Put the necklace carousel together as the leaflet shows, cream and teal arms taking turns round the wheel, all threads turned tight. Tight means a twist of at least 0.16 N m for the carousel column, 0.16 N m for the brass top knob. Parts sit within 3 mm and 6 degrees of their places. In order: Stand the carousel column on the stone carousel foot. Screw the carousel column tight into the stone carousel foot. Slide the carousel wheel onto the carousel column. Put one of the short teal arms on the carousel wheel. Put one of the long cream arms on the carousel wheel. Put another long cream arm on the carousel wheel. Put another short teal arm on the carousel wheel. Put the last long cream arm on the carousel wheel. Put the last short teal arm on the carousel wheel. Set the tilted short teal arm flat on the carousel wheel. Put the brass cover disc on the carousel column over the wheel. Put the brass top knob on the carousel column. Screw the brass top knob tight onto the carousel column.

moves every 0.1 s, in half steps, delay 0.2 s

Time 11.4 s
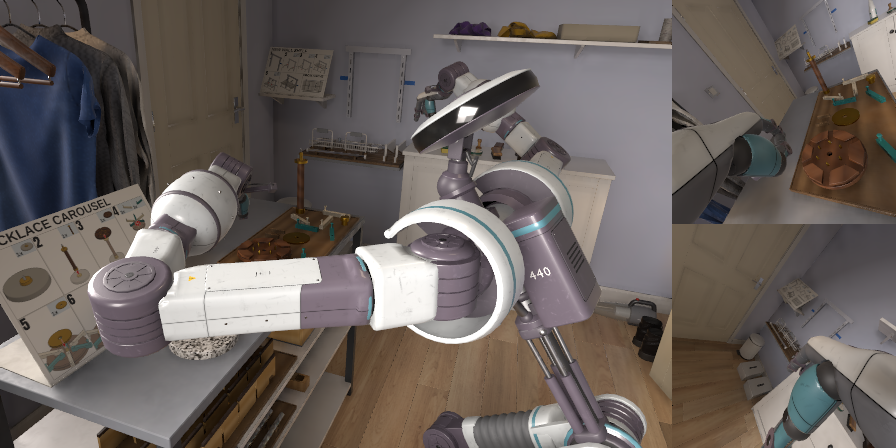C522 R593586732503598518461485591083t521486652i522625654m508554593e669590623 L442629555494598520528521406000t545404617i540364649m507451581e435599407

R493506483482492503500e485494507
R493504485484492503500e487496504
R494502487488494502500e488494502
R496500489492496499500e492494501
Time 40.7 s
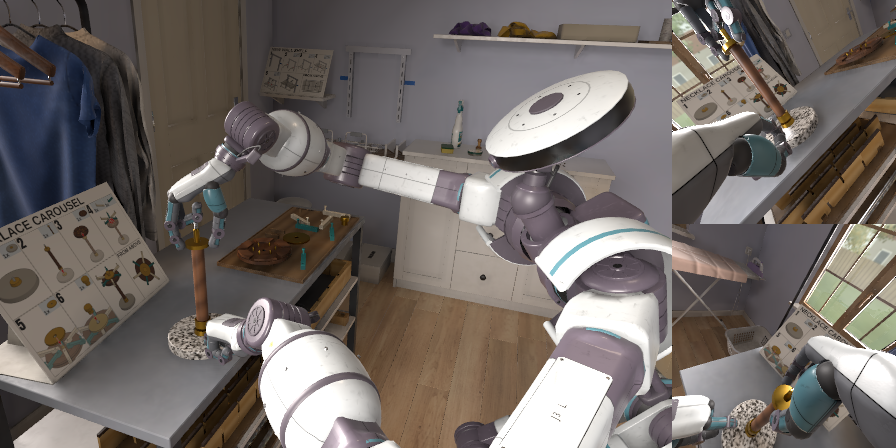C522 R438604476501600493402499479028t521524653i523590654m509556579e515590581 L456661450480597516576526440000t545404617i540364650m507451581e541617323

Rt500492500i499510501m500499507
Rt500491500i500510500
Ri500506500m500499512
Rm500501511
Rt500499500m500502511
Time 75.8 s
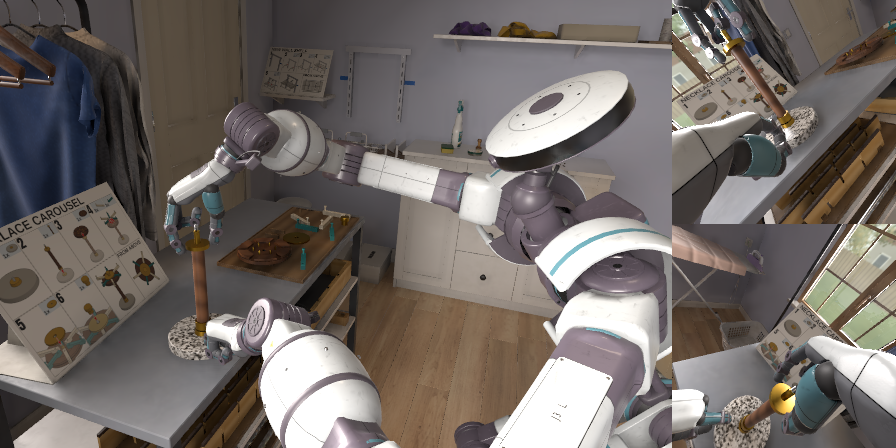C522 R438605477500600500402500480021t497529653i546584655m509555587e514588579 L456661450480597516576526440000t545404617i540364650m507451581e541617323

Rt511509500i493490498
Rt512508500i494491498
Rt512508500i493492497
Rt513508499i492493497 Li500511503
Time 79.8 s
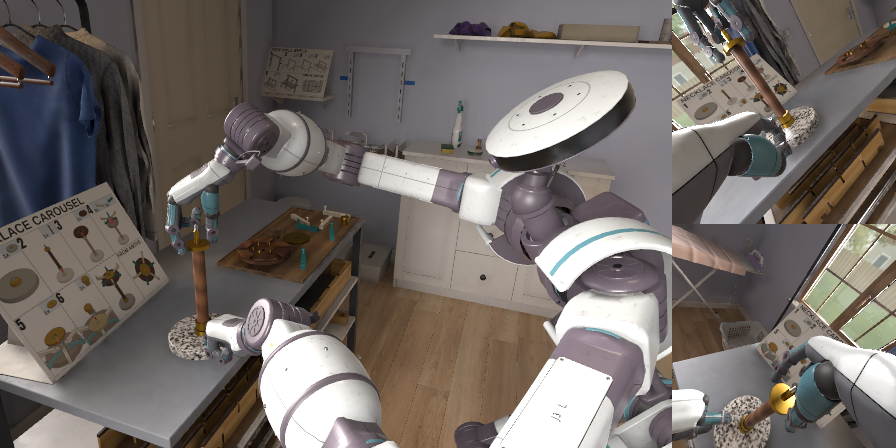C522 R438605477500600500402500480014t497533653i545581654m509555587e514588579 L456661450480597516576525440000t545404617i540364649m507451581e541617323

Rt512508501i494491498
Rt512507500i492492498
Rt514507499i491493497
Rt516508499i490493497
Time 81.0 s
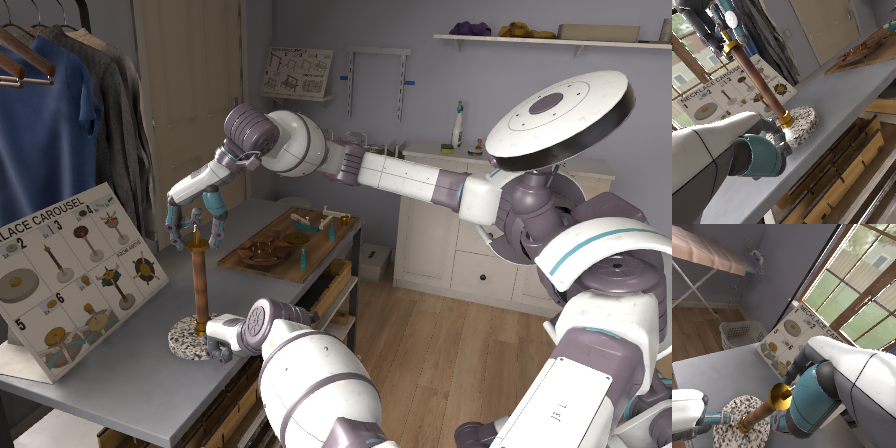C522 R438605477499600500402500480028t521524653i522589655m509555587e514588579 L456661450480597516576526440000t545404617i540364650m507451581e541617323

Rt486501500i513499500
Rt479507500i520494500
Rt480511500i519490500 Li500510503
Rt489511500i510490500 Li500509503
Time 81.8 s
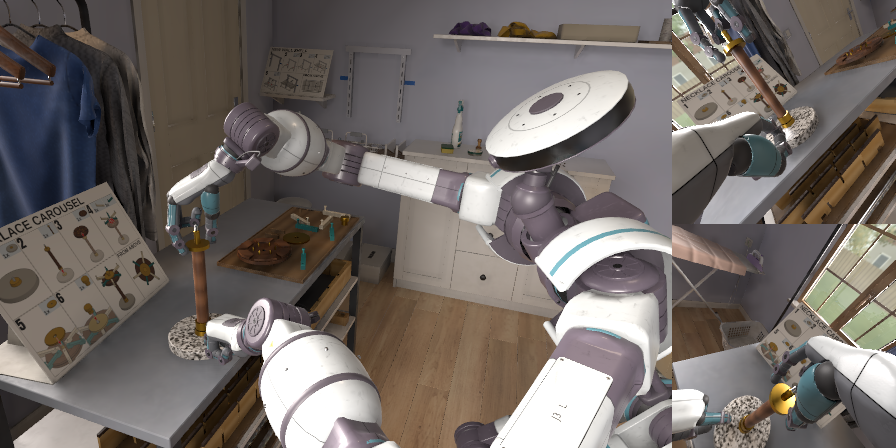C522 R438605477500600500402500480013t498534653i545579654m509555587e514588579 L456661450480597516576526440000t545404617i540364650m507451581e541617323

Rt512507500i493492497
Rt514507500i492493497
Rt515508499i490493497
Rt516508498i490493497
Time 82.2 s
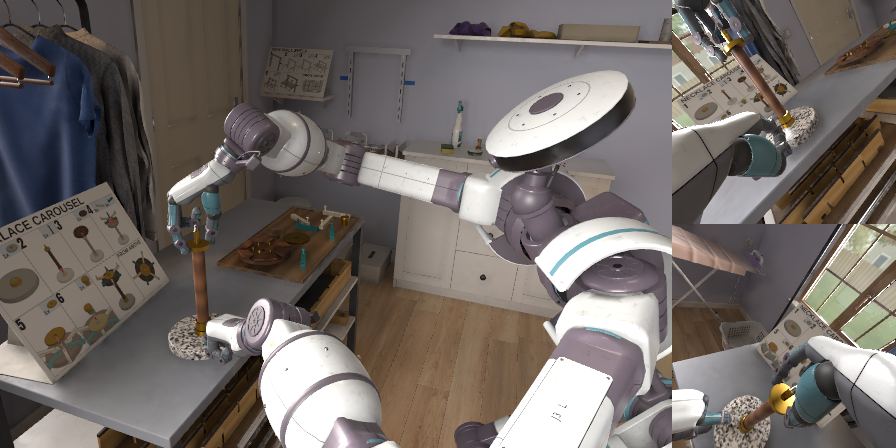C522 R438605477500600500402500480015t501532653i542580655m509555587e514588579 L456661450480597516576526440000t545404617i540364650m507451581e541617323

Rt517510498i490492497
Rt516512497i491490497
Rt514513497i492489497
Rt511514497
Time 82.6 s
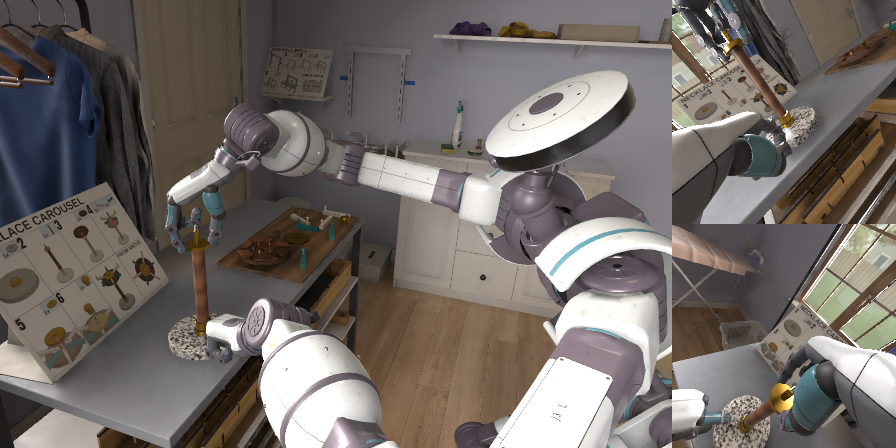C522 R438605477500600500402500480024t513526654i530586655m509555587e514588579 L456661450480597516576526440000t545404617i540364650m507451581e541617323

Rt503498499i497503500
Rt501496500i500506501
Rt497497500i502505500
Rt490499500i510502500
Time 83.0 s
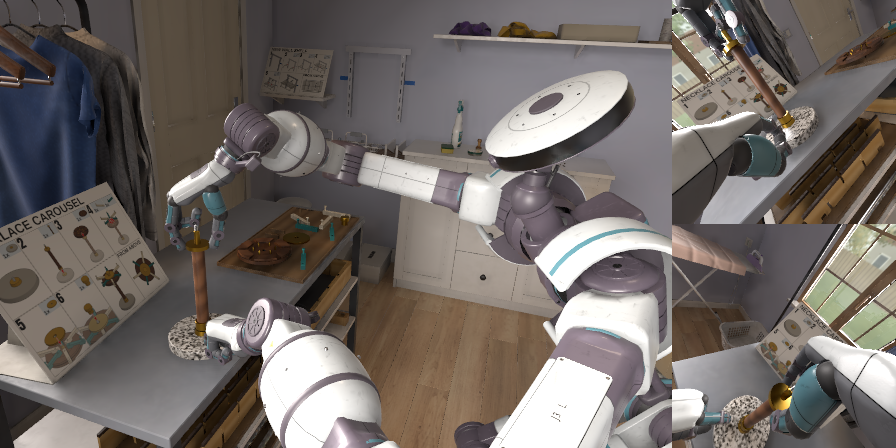C522 R438605477500600500402500480028t521523653i522589654m509555587e514588579 L456661450480597516576526440000t545404617i540364650m507451581e541617323

Rt482504500i518496500
Rt479509500i520491500
Rt485511500i514490500
Rt496512500i504490499
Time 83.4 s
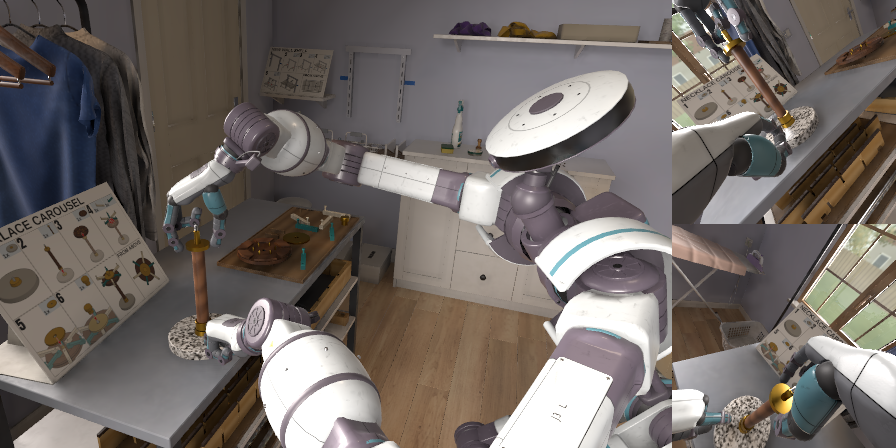C522 R438605477500600500402500480029t507523653i537590655m509555587e514588579 L456661450480597516576526440000t545404617i540364649m507451581e541617323

Rt506514500i496488498
Rt510514499i493486497 Li499510503
Rt511509500i493491498
Rt512508500
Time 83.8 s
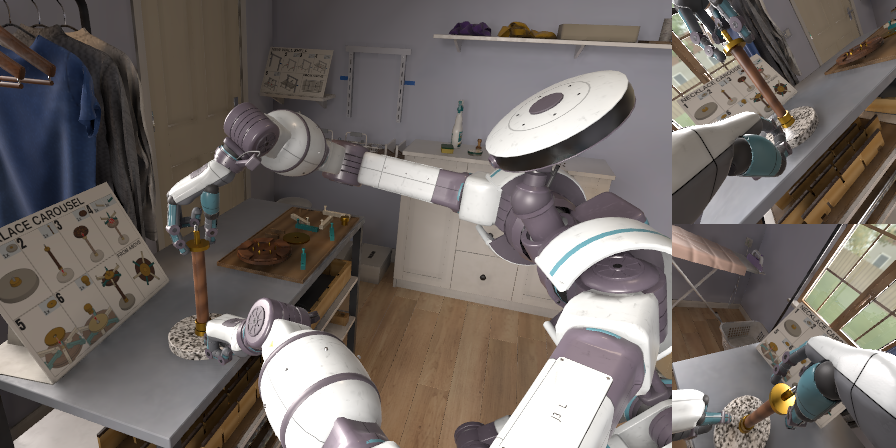C522 R438605477500600500402500480012t499535653i544579654m509555587e514588579 L456661450480597516576526440000t545404617i540364649m507451581e541617323

Rt513507500i492493498
Rt514508499i491493497
Rt515508499i490493497 Li500510504
Rt516510498i490492497
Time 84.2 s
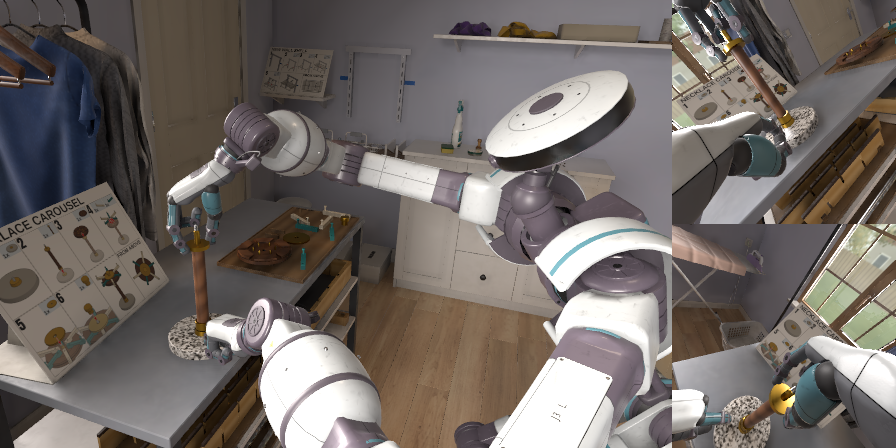C522 R438605477500600500402500480017t503531654i540581655m509555587e514588579 L456661450480597516576525440000t545404617i540364649m507451581e541617323

Rt516511497i490491497
Rt515513497i492490497
Rt512514497i494489497
Rt504500500i496502500
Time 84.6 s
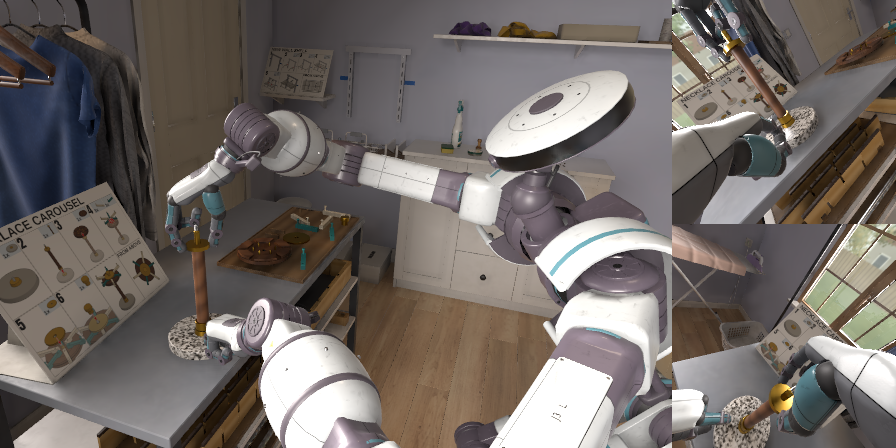C522 R438605477500600500402500480025t515525653i527587655m509555587e514588579 L456661450480597516576526440000t545404617i540364650m507451581e541617323

Rt502497499i499505500
Rt500496499i501505500
Rt494498500i507503500
R496504501t485502500i515498500
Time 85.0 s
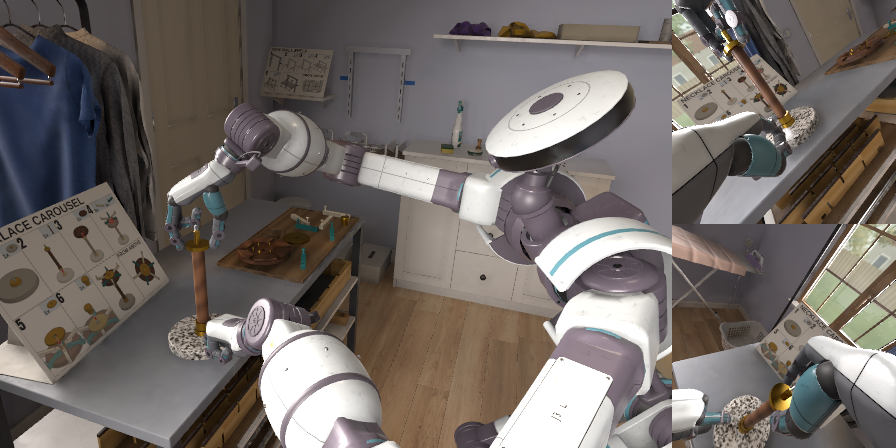C522 R438605477500600500402500480030t521523653i522591654m509555587e514588579 L456661450480597516576526440000t545404617i540364650m507451581e541617323

Rt478508500i520493500
Rt481510500i518490500 Li500511503
Rt491511500i508490500
Rt503513500i498488499
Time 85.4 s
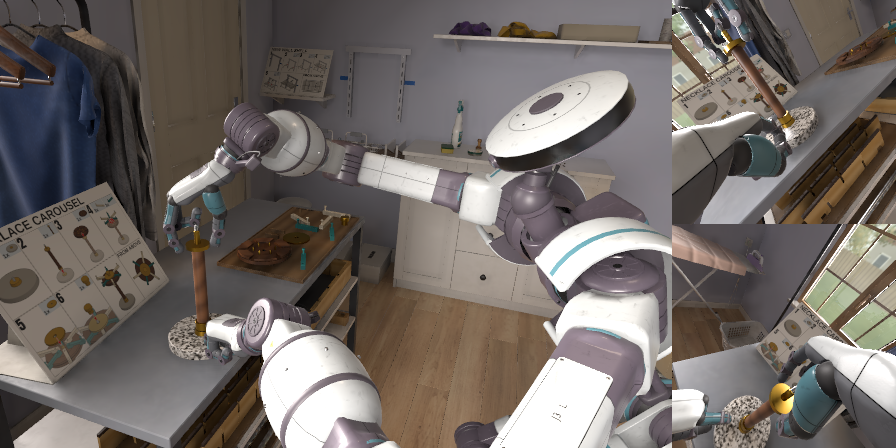C522 R438605477500600500402500480026t502526653i541588655m509555587e514588579 L456661450480597516576526440000t545404617i540364650m507451581e541617323

Rt509514500i492486498 Li499511503
Rt511509501i493490498
Rt512508500 Li499511504
Rt512508500i493492497 Li499512504
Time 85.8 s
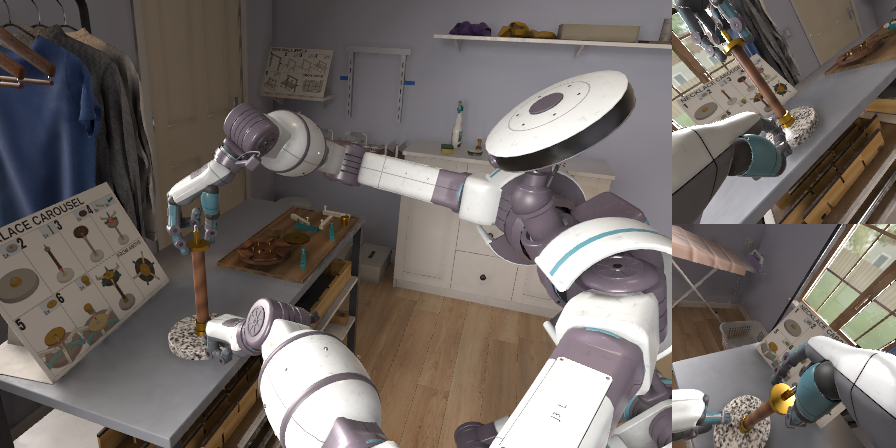C522 R438605477500600500402500480012t499535653i544579655m509555587e514588579 L456661450480597516576525440000t545404617i540364649m507451581e541617323

Rt514508499i492493497
Rt515508499i490493497 Li500511504
Rt516509498i490493497
Rt516510498i490491497
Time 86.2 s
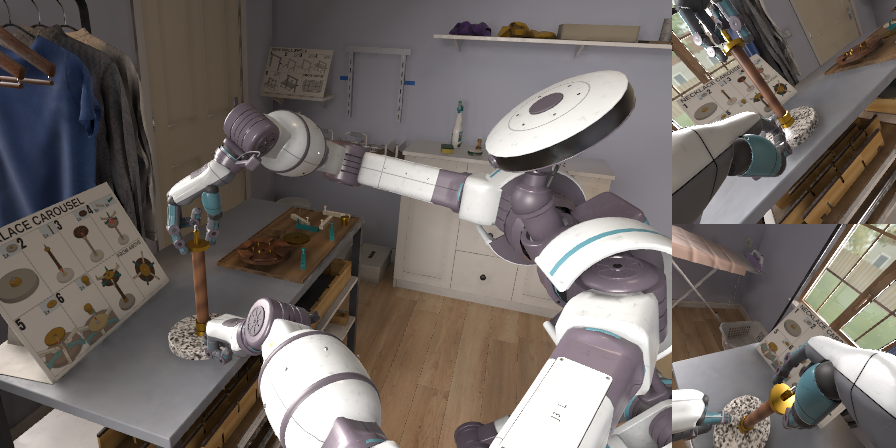C522 R438605477500600500402500480018t504530654i539582655m509555587e514588579 L456661450480597516576525440000t545404617i540364649m507451581e541617323

Rt515512497i491490497
Rt514513497i493489497
Rt507500500i495502500
Rt503498500i498504500
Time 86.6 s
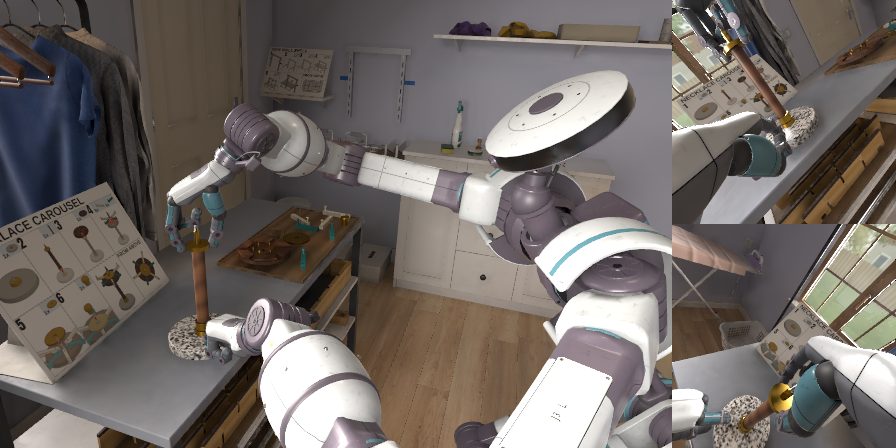C522 R438605477500600500402500480026t517525654i526587655m509555587e514588580 L456661450480597516576526440000t545404617i540364650m507451581e541617323

Rt501496500i499505500
Rt497497500i503503500
Rt489500500i512500500
Rt480506500i519495500
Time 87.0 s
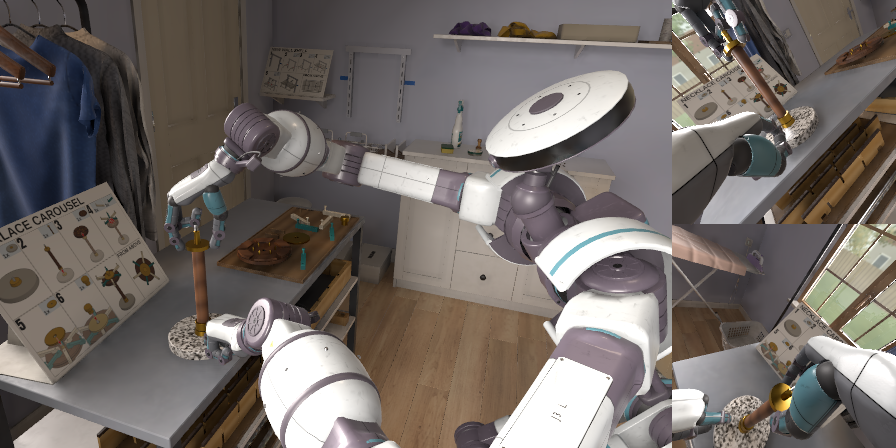C522 R438605477500600500402500480031t521522654i522592655m509555587e514588579 L456661450480597516576525440000t545404617i540364649m507451581e541617323

Rt479510500i520491500 Li499511504
Rt487511500i512490500
Rt498512500i502489499
Rt507514500i494487498
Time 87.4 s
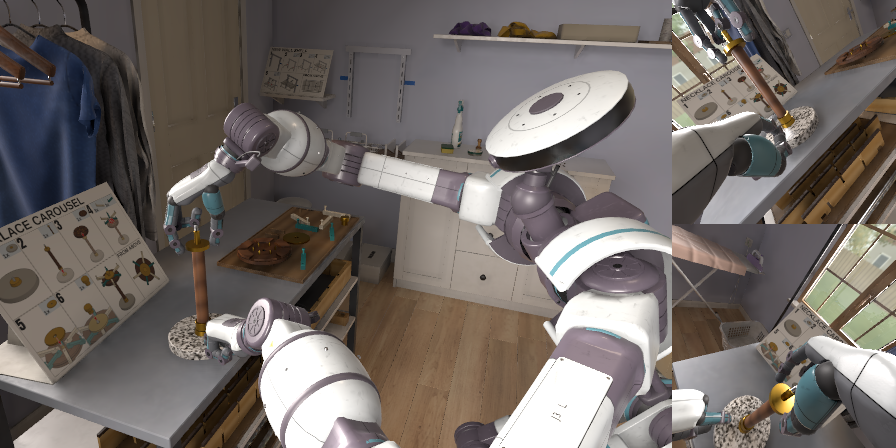C522 R438605477500600500402500480023t499528654i544586655m509555587e514588579 L456661450480597516576526440000t545404617i540364650m507451581e541617323

Rt510514499i493487497
Rt512509500i494491498
Rt512508500i493492497
Rt514507500i492493497
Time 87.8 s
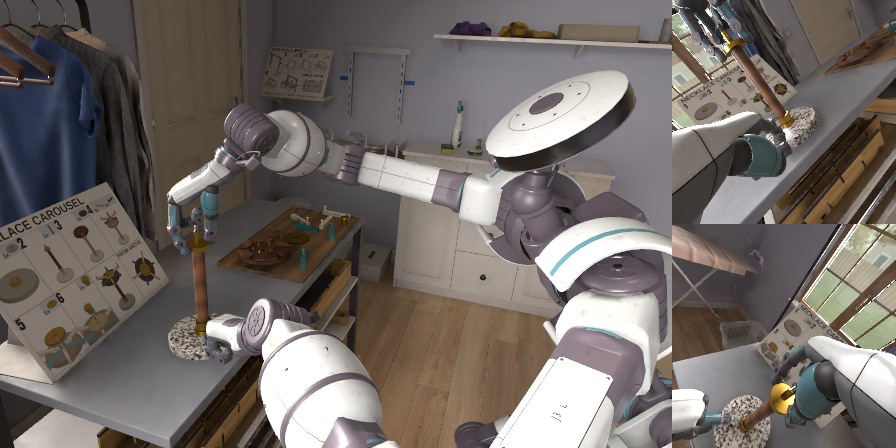C522 R438605477500600500402500480012t499535653i544578655m509555587e514588579 L456661450480597516576526440000t545404617i540364650m507451581e541617323

Rt515508499i491493497
Rt516508498i490493497
Rt516510497i490492497
Rt515511497i490491497
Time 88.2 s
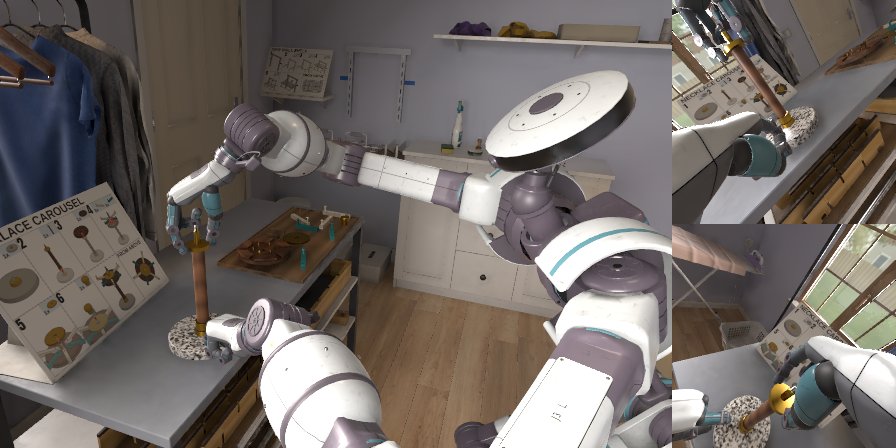C522 R438605477500600500402500480020t506529654i537583655m509555587e514588579 L456661450480597516576526440000t545404617i540364650m507451581e541617323

Rt514513497i492489497 Li500511503
Ri495489498
Rt504499500i497503501
Rt501496500i499506501 Li500510503
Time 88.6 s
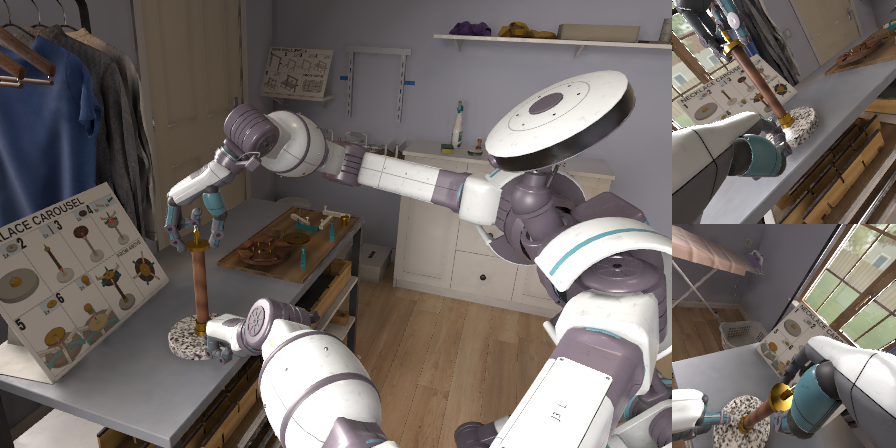C522 R438605477499600500402499480026t519525653i524587654m509555587e514588580 L456661450480597517576526440000t545404617i540364650m507451581e541617323

Rt499496500i501505500
Rt492499500i508502500
Rt483503500i516497500 Li500511504
Rt479509500i521492500
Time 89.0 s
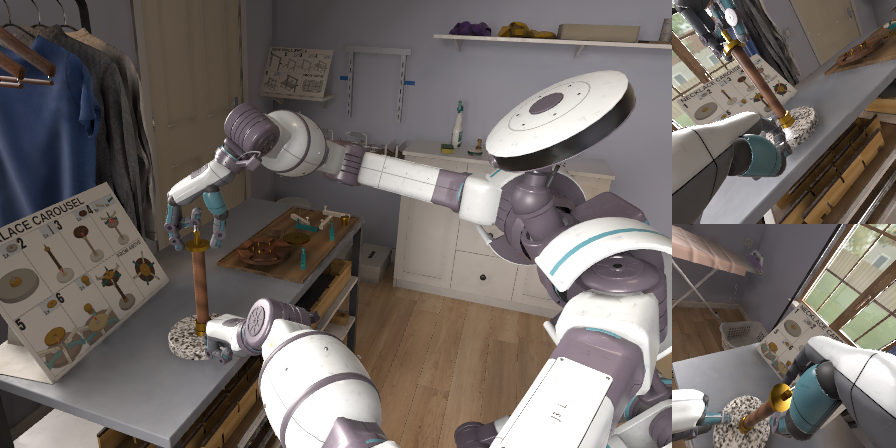C522 R438605477500600500402500480032t520521653i523593655m509555587e514588579 L456661450480597516576525440000t545404617i540364649m507451581e541617323

Rt483511499i516490499
Rt494511500i506490499
Rt504513500i497488498 Li499511504
Rt510514500i493486498
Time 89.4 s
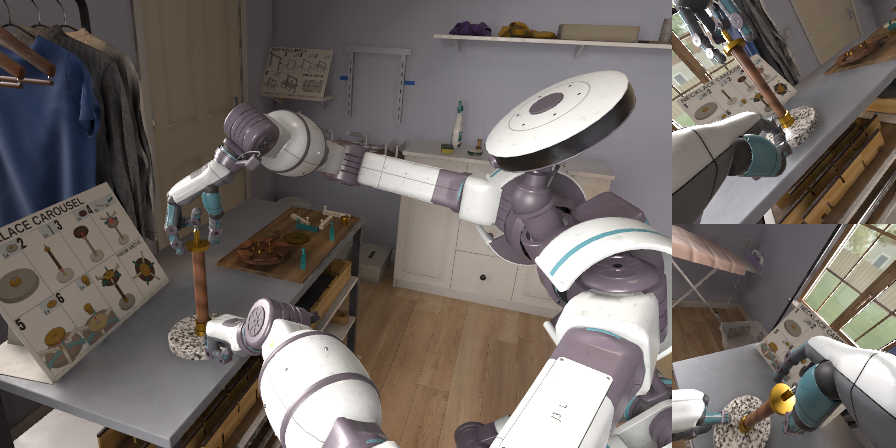C522 R438605477500600500402500480019t497530653i546584655m509555587e514588579 L456661450480597516576525440000t545404617i540364649m507451581e541617323

Rt512509500i494491498
Ri494492498
Rt512507500i492492497
Rt513508499i491493497
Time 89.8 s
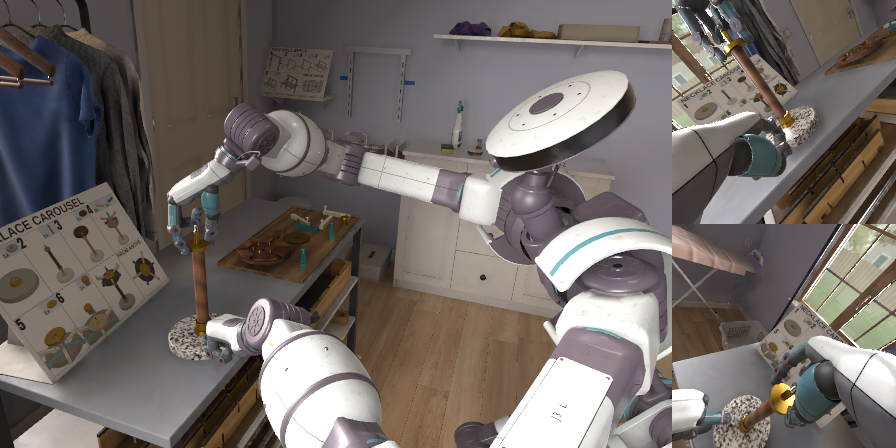C522 R438605477500600500402500480013t500534653i543579655m509555587e514588579 L456661450480597516576526440000t545404617i540364650m507451581e541617323

Rt515508499i490493497
Rt516509498i490492497
Rt516511497i490491497
Rt515512497i491490497
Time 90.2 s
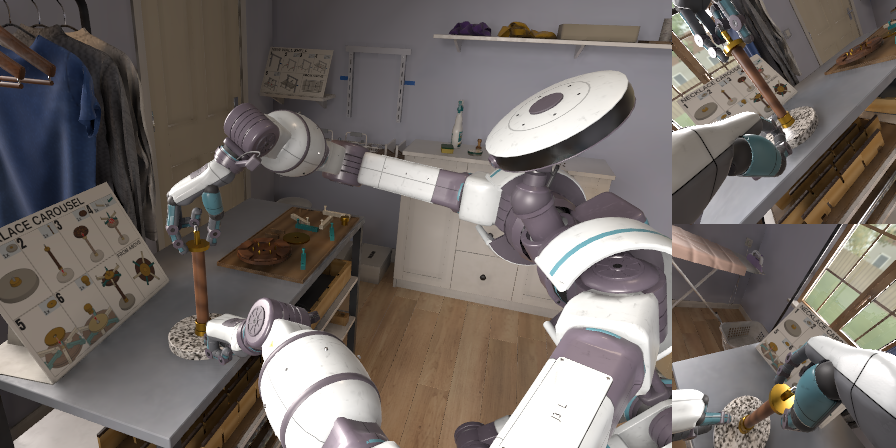C522 R438605477500600500402500480021t507528654i535584655m509555587e514588579 L456661450480597516576526440000t545404617i540364650m507451581e541617323

Rt513514497i494489497
Rt506500500i496502500
Rt502497499i498505500
Rt501496499i500505500
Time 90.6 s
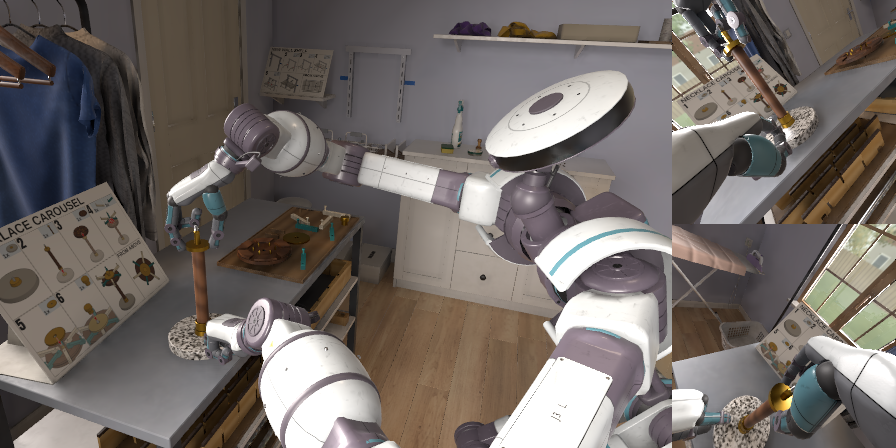C522 R438605477499600500402500480026t520525653i523587654m509555587e514588580 L456661450480597516576526440000t545404617i540364650m507451581e541617323

Rt496498500i505503500
Rt487501500i514499500 Li500511503
Rt479507500i520494500
Rt480510500i519490500
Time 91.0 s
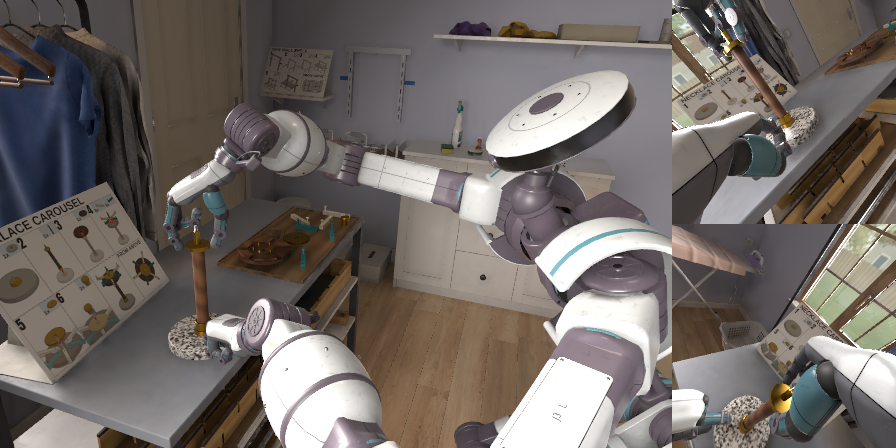C522 R438605477500600500402500480032t519521653i526593655m509555587e514588579 L456661450480597516576526440000t545404617i540364650m507451581e541617323

Rt489511500i510490500
Rt500512500i500489499
Rt508514500i493487498
Rt510513500i493488497
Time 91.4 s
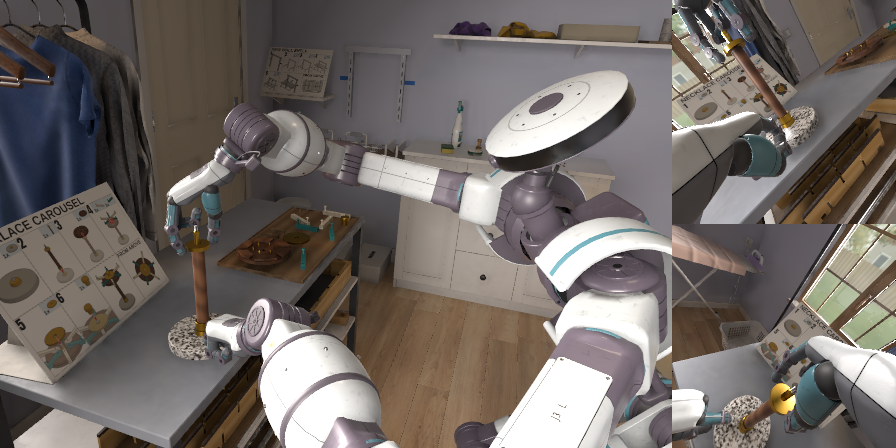C522 R438605477500600500402500480017t497532653i546582655m509555587e514588579 L456661450480597516576525440000t545404617i540364649m507451581e541617323

Rt511508501i494491498
Rt512507500i493492497
Rt514507499i492493497 Li500511504
Rt515508499i490493497
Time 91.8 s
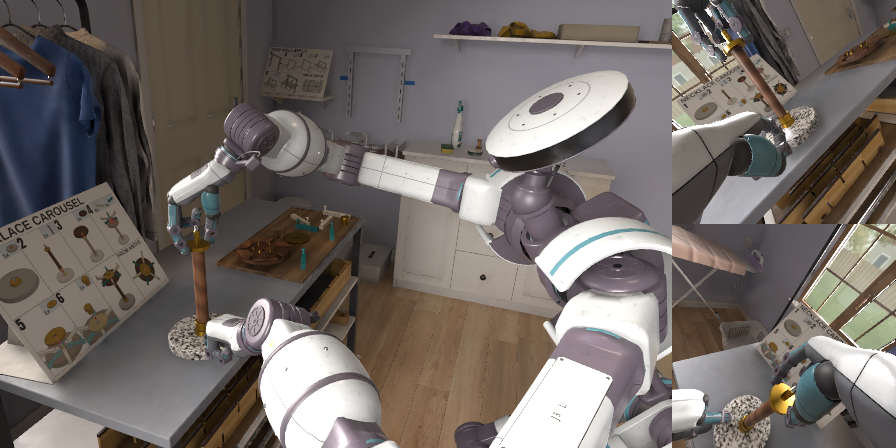C522 R438605477500600500402500480013t500534654i543579655m509555587e514588579 L456661450480597516576525440000t545404617i540364649m507451581e541617323

Rt516508498i490493497
Rt516510498i490492497
Rt516512497i491490497
Rt513513497i492489497
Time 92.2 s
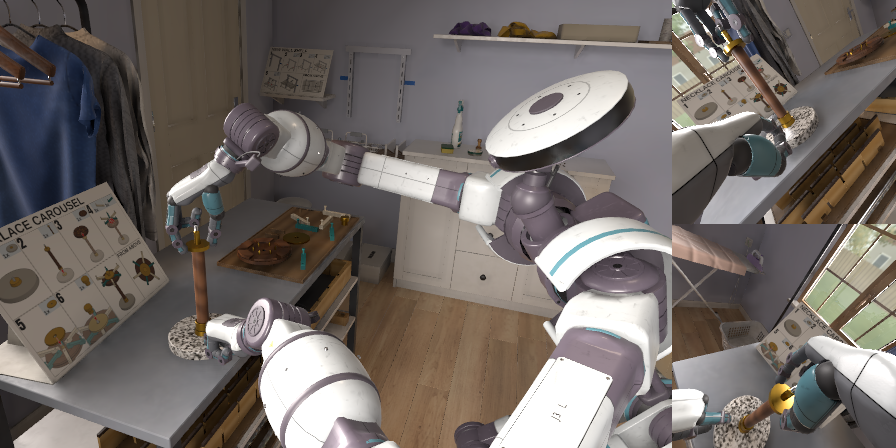C522 R438605477500600500402500480022t510527654i533585655m509555587e514588579 L456661450480597516576526440000t545404617i540364650m507451581e541617323

Rt511514497
Rt503499500i497503500
Rt501496500i499506501
Rt498497500i502505501
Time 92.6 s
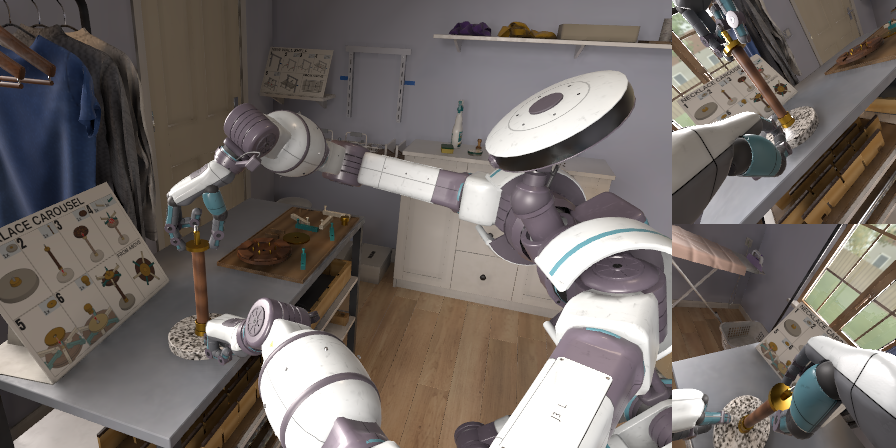C522 R438605477500600500402500480026t521525653i522587654m509555587e514588580 L456661450480597516576526440000t545404617i540364650m507451581e541617323

Rt490499500i510502500
Rt482504500i518496500 Li499511504
Rt479509500i521491500
Rt485511499i514490499
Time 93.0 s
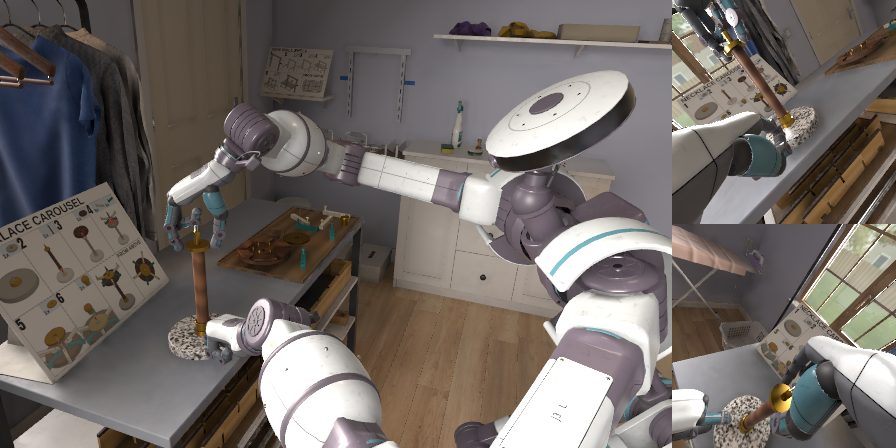C522 R438605477500600500402500480032t515522654i529592655m509555587e514588579 L456661450480597516576526440000t545404617i540364650m507451581e541617323

Rt496512500i504489499
Rt506514500i496488498
Rt510514500i493487498
Rt511509500i493491498
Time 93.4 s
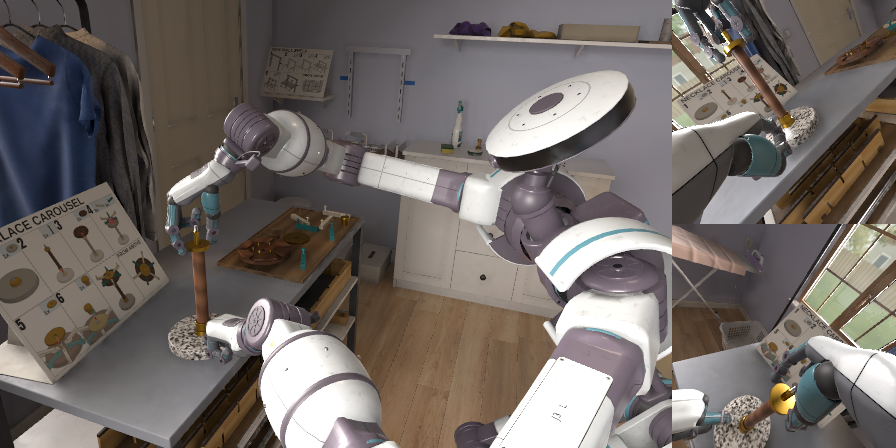C522 R438605477500600500402500480014t498533653i545580654m509555587e514588579 L456661450480597516576526440000t545404617i540364650m507451581e541617323

Rt512508500
Rt513507500i492493497 Li500511503
Rt514508499i491493497
Rt515508498i490493497
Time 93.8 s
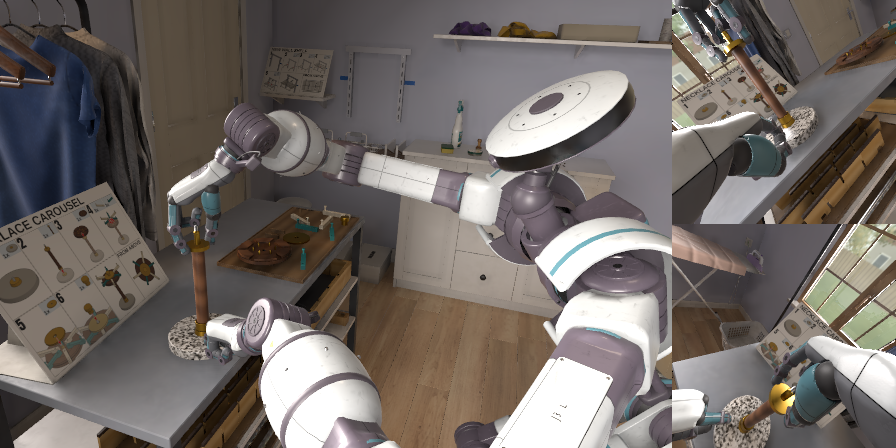C522 R438605477500600500402500480015t501533654i542580655m509555587e514588579 L456661450480597516576526440000t545404617i540364650m507451581e541617323

Rt516509498i490492497
Rt515511497i490491497
Rt514513497i491490497
Rt512514497
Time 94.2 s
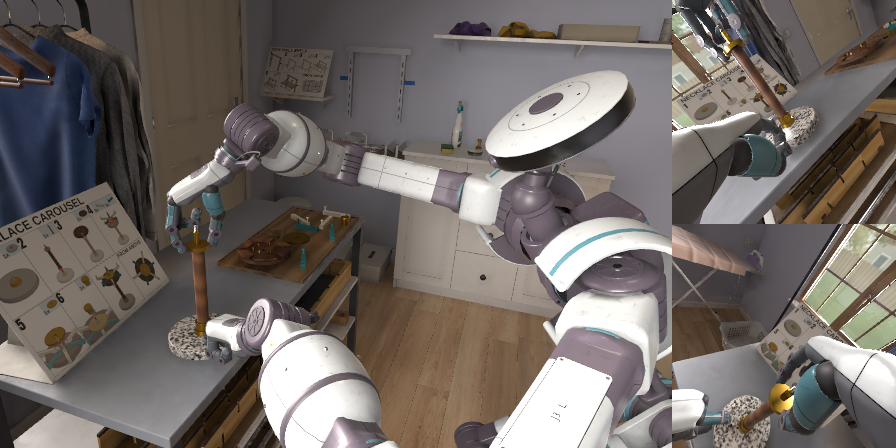C522 R438605477500600500402500480024t512526654i531586655m509555587e514588579 L456661450480597516576526440000t545404617i540364649m507451581e541617323

Rt505500500i497502500
Rt502497499i499505500
R498502498t500496499i500505500
Rt493498500i506503500
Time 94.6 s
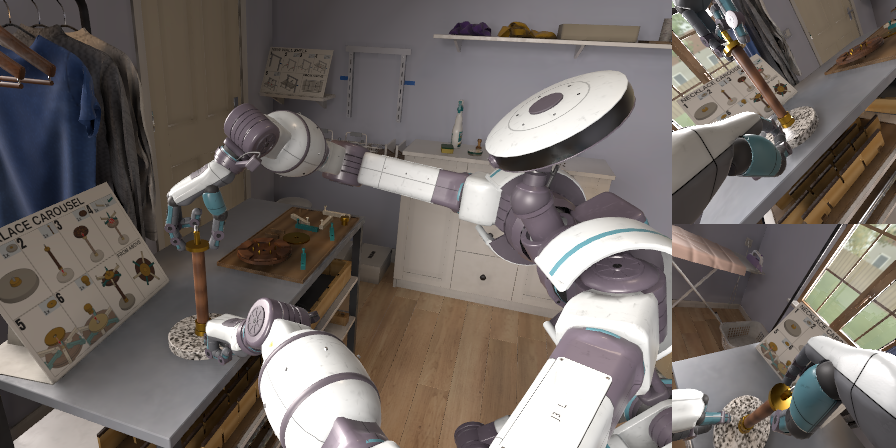C522 R438605477500600500402500480028t521524653i522589655m509555587e514588579 L456661450480597516576526440000t545404617i540364649m507451581e541617323

Rt484502500i515498500
Rt479508500i521493500
Rt481511500i518490500
Rt491511500i508490499 Li499510504
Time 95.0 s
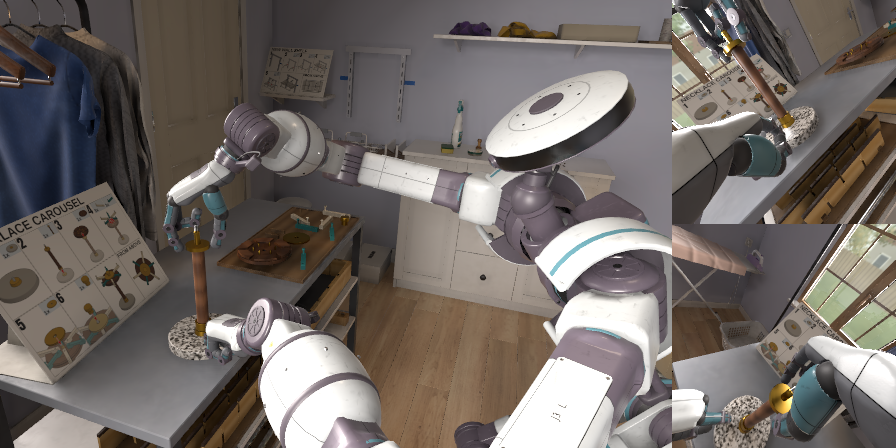C522 R438605477500600500402500480030t510522653i534591655m509555587e514588579 L456661450480597516576525440000t545404617i540364649m507451581e541617323

Rt502513500i498488499
Rt510514500i493487498
Rt512509501i493490498 Li500511504
Rt512508501i494492498
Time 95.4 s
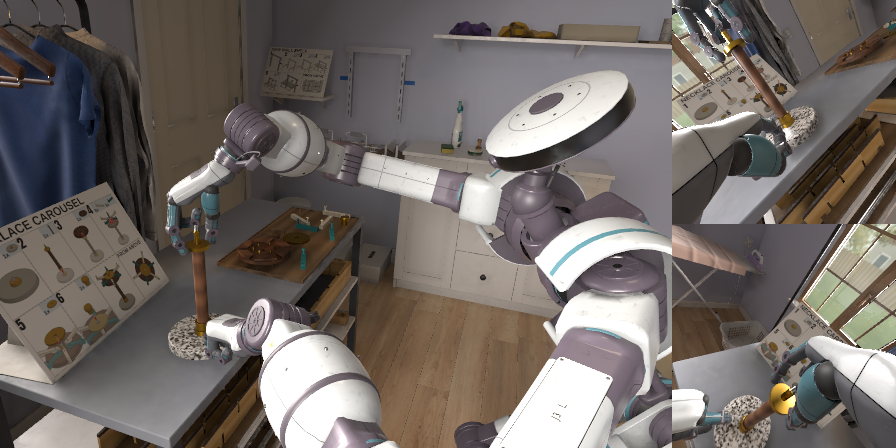C522 R438605477500600500402500480012t498535653i545579654m509555587e514588579 L456661450480597516576526440000t545404617i540364650m507451581e541617323

Rt513507500i493492497
Rt514508499i492493497
Rt515508498i490493497
Rt515509498i489492497
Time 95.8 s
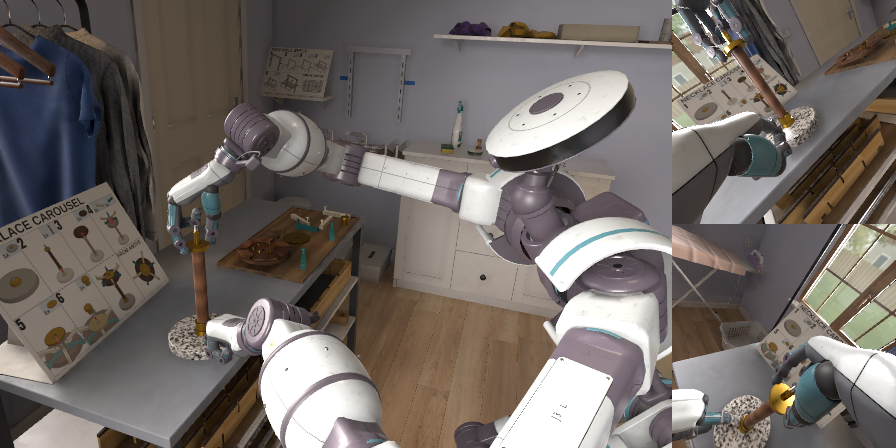C522 R438605477500600500402500480016t502532654i541581655m509555587e514588579 L456661450480597516576526440000t545404617i540364650m507451581e541617323

Rt516510498i490491497
Rt515512497i491490497
Rt513513497i493489497
Rt506500499i495502500 Li500510503
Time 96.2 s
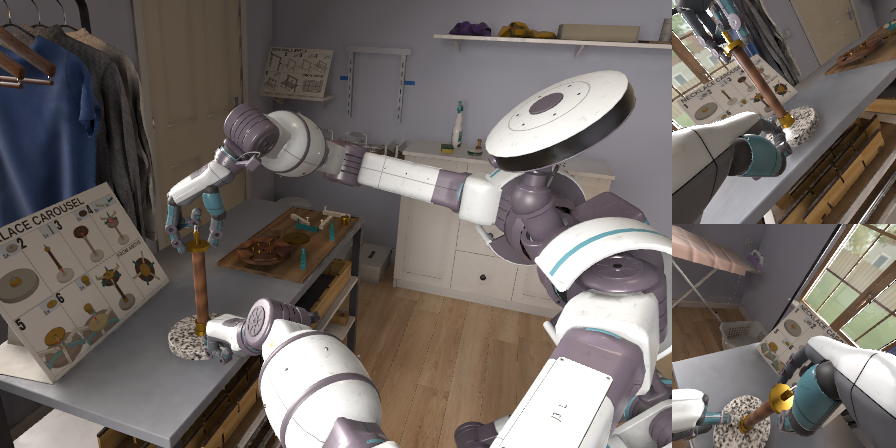C522 R438605477500600500402500480024t514526654i529586655m509555587e514588579 L456661450480597517576526440000t545404617i540364650m507451581e541617323

Rt503498499i498504500
Rt501496500i500505500
Rt497497500i504504500
Rt488500500i512500500
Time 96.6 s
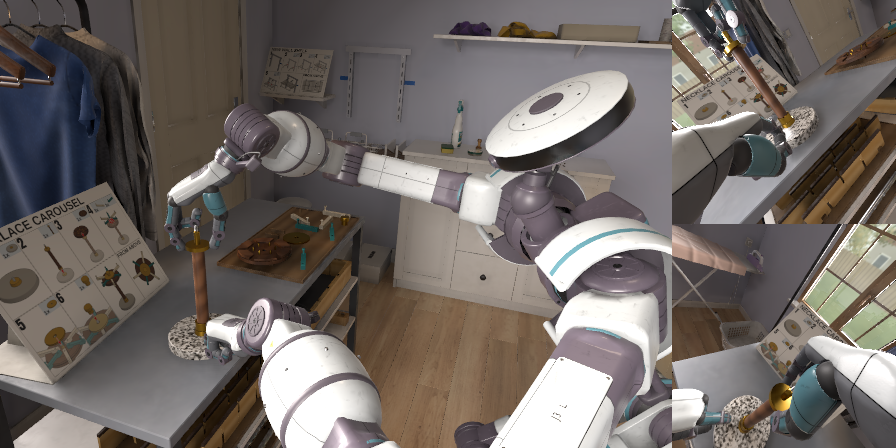C522 R438605477500600500402500480029t521523653i522590655m509555587e514588579 L456661450480597516576526440000t545404617i540364650m507451581e541617323

Rt480506500i519495500
Rt479510500i519490500
Rt487511500i512490500 Li499511503
Rt499512500i502489499
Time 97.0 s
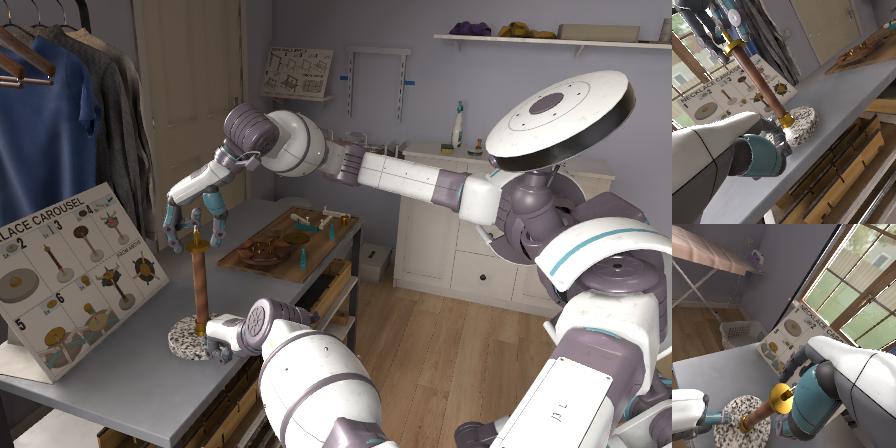C522 R438605477500600500402500480028t505524653i539590655m509555587e514588579 L456661450480597516576526440000t545404617i540364650m507451581e541617323

Rt508514500i495487498
Rt510513500i493487497
Rt511508501i493491498
Rt512507500
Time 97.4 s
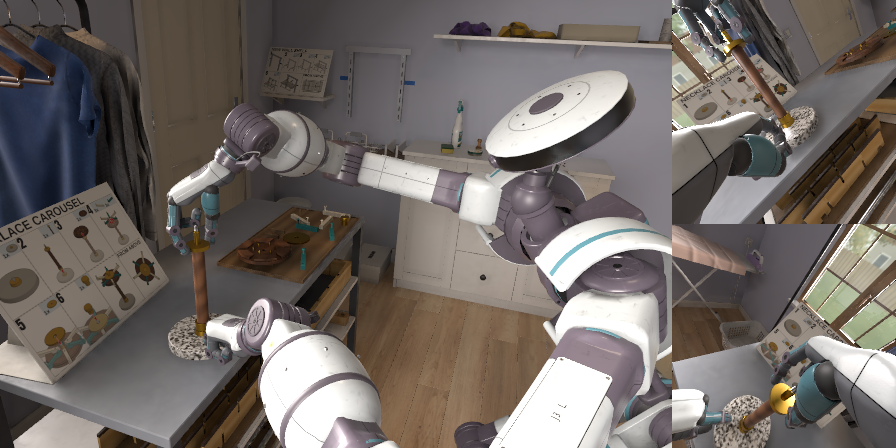C522 R438605477500600500402500480012t499535653i545579654m509555587e514588579 L456661450480597516576525440000t545404617i540364649m507451581e541617323

Rt514507499i492493497 Li500511504
Rt515508499i491493497
Rt515508498i489493497
Rt516510498i489492497
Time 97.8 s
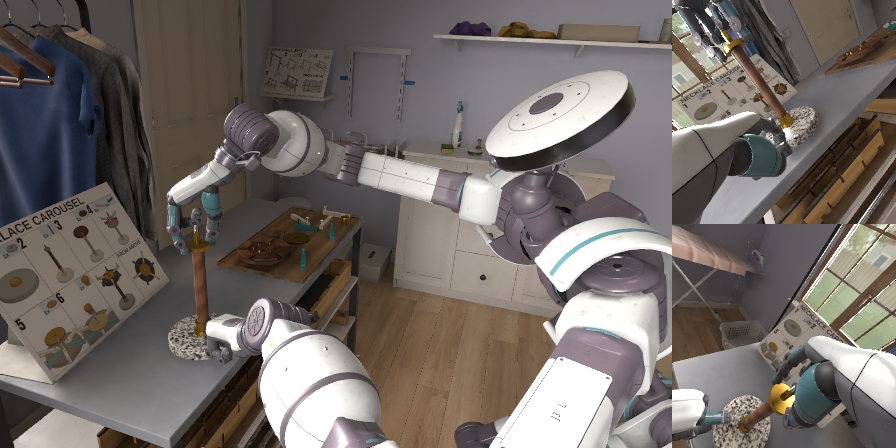C522 R438605477500600500402500480017t504531653i540581655m509555587e514588579 L456661450480597516576525440000t545404617i540364649m507451581e541617323

Rt515511497i490491497
Rt514513497i492489497
Ri495489498
Rt506499500i497503500
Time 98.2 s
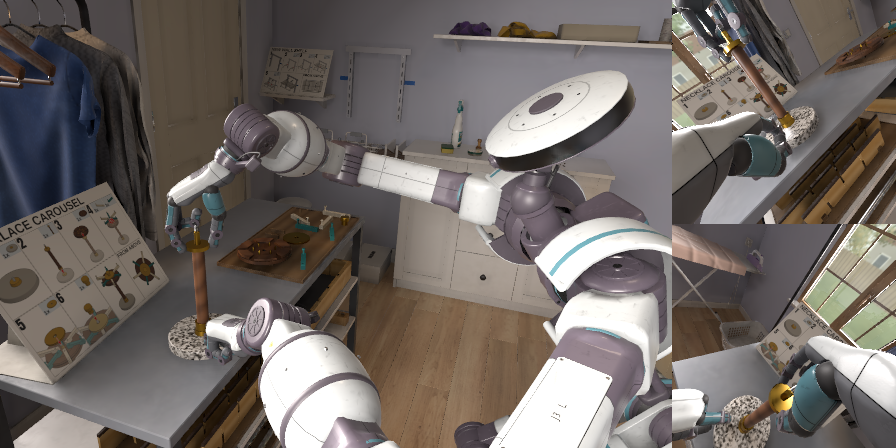C522 R438606477500600500402500480025t515526653i527587655m509555587e514588579 L456661450480597516576526440000t545404617i540364649m507451581e541617323

Rt504496500i499506500
Rt501496500i501505500
Rt492498500i508502500
Rt483503500i516497500
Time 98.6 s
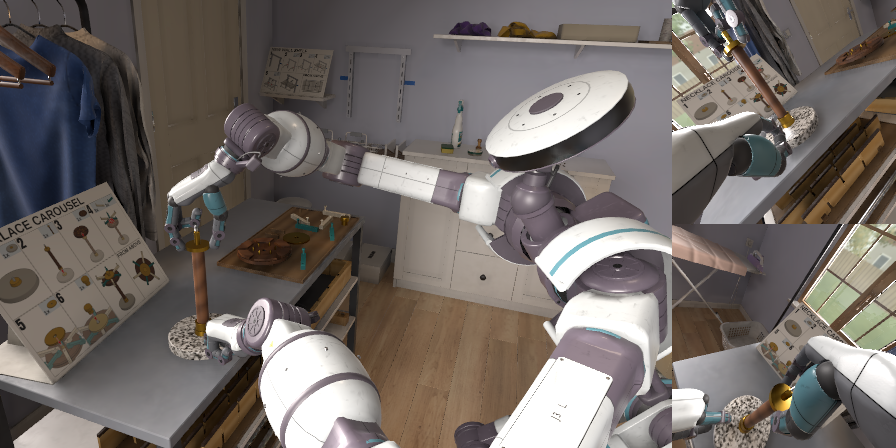C522 R438605477500600500402500480030t521523653i522591655m509555587e514588579 L456661450480597516576525440000t545404617i540364649m507451581e541617323

Rt478509500i520492500
Rt484511500i516490500
Rt494511500i506490500 Li499511504
Rt504513500i497488498
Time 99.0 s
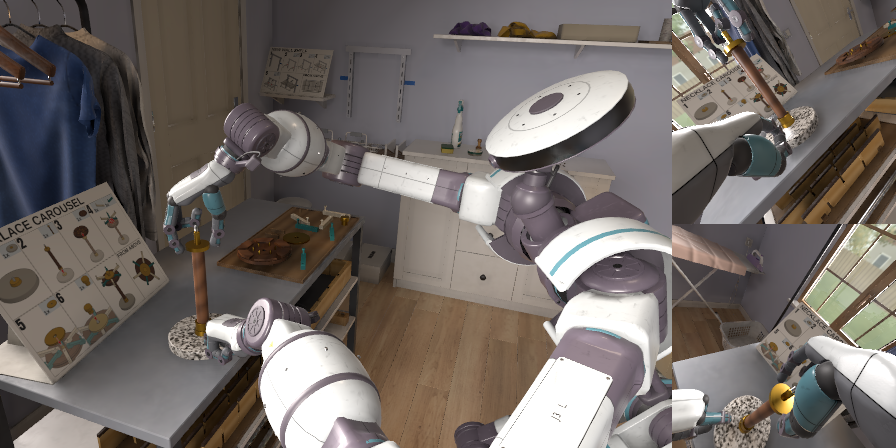C522 R438605477500600500402500480025t501526654i542587655m509555587e514588579 L456661450480597516576525440000t545404617i540364649m507451581e541617323

Rt509514499i492486497
Rt512509500i494490497
Ri494491498
Rt513507500i493492498
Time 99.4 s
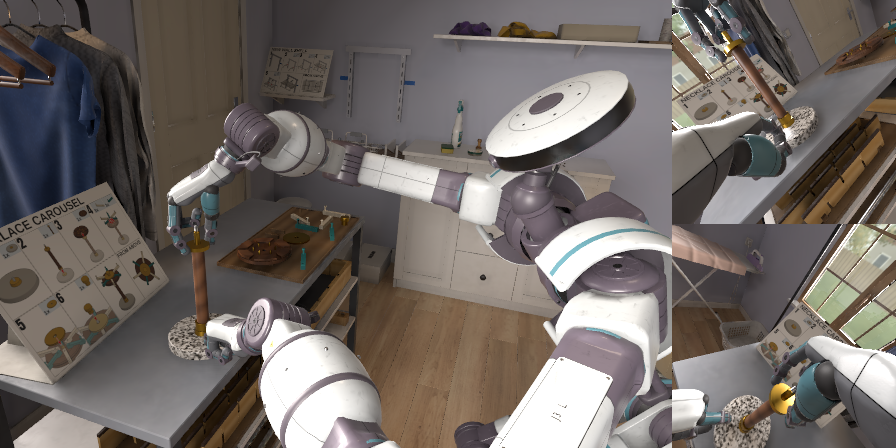C522 R438605477500600500402500480012t499535653i543579654m509555587e514588579 L456661450480597516576526440000t545404617i540364650m507451581e541617323

Rt514507499i491493497
Rt517507499i490494497
Rt518508499i489493497
Rt518509498i489492497 Li500512504
